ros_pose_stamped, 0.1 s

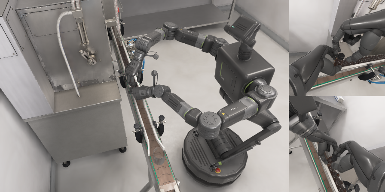R 597 -151 1024, 0 -1 -100, 81 59 -1, 29, tips 15 25 124, 24 69 125, 6 69 125, -10 40 66, -21 39 59. L 595 -146 974, 0 -81 -59, -100 0 0, 25, tips 14 -30 124, 23 -70 125, 6 -70 125, -10 -43 56, -22 -42 51. Camera 757 783 1884, -15 -68 -72, -97 26 -4
right_pose: {position: {x: 0.5971, y: -0.1510, z: 1.0238}, orientation: {x: 0.453, y: 0.892, z: -0.005, w: 0.001}}
right_gripper: {position: 0.0295}
right_thumb: {thumb_x: 0.0151, thumb_y: 0.0246, thumb_z: 0.1244}
right_index: {index_x: 0.0237, index_y: 0.0691, index_z: 0.1252}
right_middle: {middle_x: 0.0060, middle_y: 0.0689, middle_z: 0.1250}
right_ring: {ring_x: -0.0096, ring_y: 0.0402, ring_z: 0.0656}
right_little: {little_x: -0.0212, little_y: 0.0394, little_z: 0.0593}
left_pose: {position: {x: 0.5951, y: -0.1457, z: 0.9742}, orientation: {x: 0.630, y: -0.630, z: 0.321, w: 0.321}}
left_gripper: {position: 0.0248}
left_thumb: {thumb_x: 0.0144, thumb_y: -0.0303, thumb_z: 0.1236}
left_index: {index_x: 0.0235, index_y: -0.0703, index_z: 0.1252}
left_middle: {middle_x: 0.0059, middle_y: -0.0698, middle_z: 0.1249}
left_ring: {ring_x: -0.0103, ring_y: -0.0431, ring_z: 0.0556}
left_little: {little_x: -0.0218, little_y: -0.0416, little_z: 0.0507}

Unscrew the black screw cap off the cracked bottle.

right_pose: {position: {x: 0.5969, y: -0.1498, z: 1.0235}, orientation: {x: 0.635, y: 0.773, z: -0.001, w: -0.003}}
right_gripper: {position: 0.0291}
right_thumb: {thumb_x: 0.0145, thumb_y: 0.0244, thumb_z: 0.1243}
right_index: {index_x: 0.0236, index_y: 0.0684, index_z: 0.1252}
right_middle: {middle_x: 0.0060, middle_y: 0.0693, middle_z: 0.1250}
right_ring: {ring_x: -0.0096, ring_y: 0.0401, ring_z: 0.0651}
right_little: {little_x: -0.0208, little_y: 0.0395, little_z: 0.0595}
left_pose: {position: {x: 0.5952, y: -0.1456, z: 0.9744}, orientation: {x: 0.630, y: -0.630, z: 0.321, w: 0.321}}
left_gripper: {position: 0.0099}
left_thumb: {thumb_x: 0.0182, thumb_y: -0.0651, thumb_z: 0.1077}
left_index: {index_x: 0.0215, index_y: -0.0529, index_z: 0.1201}
left_middle: {middle_x: 0.0052, middle_y: -0.0527, middle_z: 0.1178}
left_ring: {ring_x: -0.0105, ring_y: -0.0434, ring_z: 0.0554}
left_little: {little_x: -0.0214, little_y: -0.0415, little_z: 0.0507}
